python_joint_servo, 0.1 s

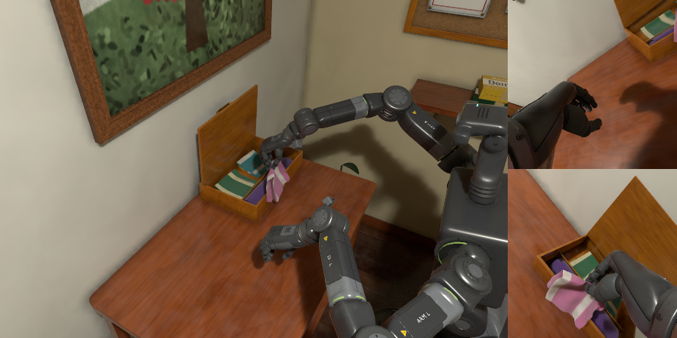R joints 125 18 -119 69 99 -46 34, 685 -67 158, 5 1 -100, 95 32 5, 0, tips 14 35 125, 19 49 125, 4 50 125, -13 48 122, -27 49 110. L joints 117 67 -93 127 63 -80 69, 491 271 152, 11 1 -99, -98 -14 -11, 23, tips 15 -28 125, 21 -66 125, 4 -66 125, -12 -66 121, -28 -68 109. Torso joints 183. Camera 237 894 982, 37 -69 -62, -88 -47 0
right.servo_j([2.182, 0.316, -2.071, 1.208, 1.720, -0.809, 0.595])
right.gripper.move(0.000)
right.move_thumb(0.014, 0.035, 0.125)
right.move_index(0.019, 0.049, 0.125)
right.move_middle(0.004, 0.050, 0.125)
right.move_ring(-0.013, 0.048, 0.122)
right.move_little(-0.027, 0.049, 0.110)
left.servo_j([2.035, 1.175, -1.620, 2.210, 1.099, -1.394, 1.205])
left.gripper.move(0.023)
left.move_thumb(0.015, -0.028, 0.125)
left.move_index(0.021, -0.066, 0.125)
left.move_middle(0.004, -0.066, 0.125)
left.move_ring(-0.012, -0.066, 0.121)
left.move_little(-0.028, -0.068, 0.109)
torso.move(0.183)

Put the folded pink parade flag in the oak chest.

right.servo_j([2.183, 0.287, -2.118, 1.171, 1.709, -0.785, 0.668])
right.move_thumb(0.018, 0.060, 0.115)
right.move_index(0.019, 0.037, 0.120)
right.move_middle(0.004, 0.045, 0.123)
right.move_ring(-0.013, 0.047, 0.121)
left.move_index(0.021, -0.066, 0.126)
left.move_ring(-0.012, -0.066, 0.122)
left.move_little(-0.028, -0.068, 0.110)
